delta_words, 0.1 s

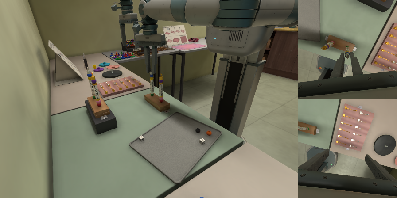R -117 146 967, 0 100 0, -62 0 78, 128. L 3 231 719, 0 100 0, -86 0 50, 21. Base. Camera 400, -2 47 88, 100 4 0

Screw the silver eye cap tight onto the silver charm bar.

R right 0 tipaway 0 L right 1 ccw 34 B500500500
